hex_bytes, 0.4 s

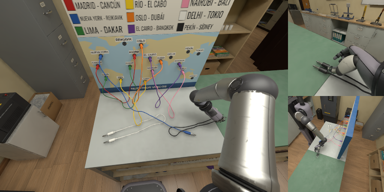R 426 558 333, 65 72 23, 34 0 -94, 15, tips 12 20 104, 13 58 105, 6 36 62, -9 34 55. Base. Head -6 49. Camera 609, 0 75 66, 100 0 0

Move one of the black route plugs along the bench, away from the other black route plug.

787877866800800800E7F80681A8008037CE7FC800800800800800800800800800800800
